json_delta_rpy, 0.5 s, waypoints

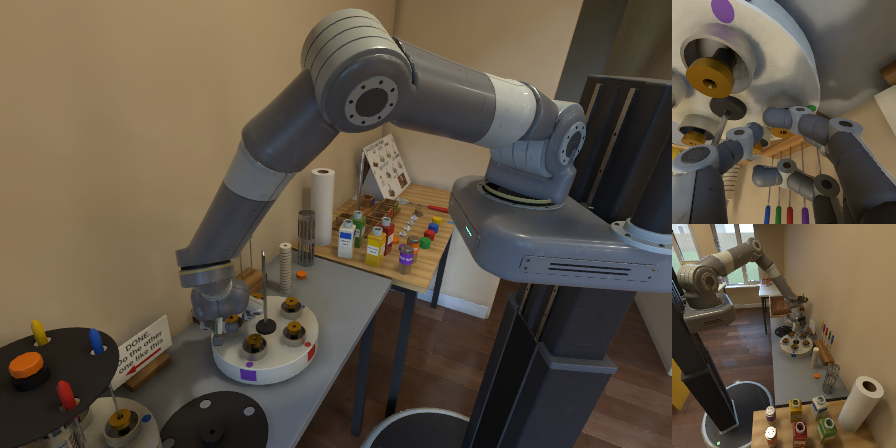R 626 -9 104, 9 -52 -85, 98 18 -1, 48, tips 0 -38 176, 30 -12 158, 0 33 178, -30 -21 141. Base. Camera 369 643 677, 3 -90 -44, -100 -6 5

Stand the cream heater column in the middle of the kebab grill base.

{"arm": {"position": {"x": 0.1, "y": 0.2, "z": 23.9}, "grip": 0.30, "thumb": {"thumb_x": 0.0, "thumb_y": 0.7, "thumb_z": 0.0}, "index": {"index_x": 0.0, "index_y": 39.0, "index_z": 19.0}, "middle": {"middle_x": 0.0, "middle_y": 1.0, "middle_z": 1.0}, "ring": {"ring_x": 0.0, "ring_y": 55.0, "ring_z": 37.0}}}
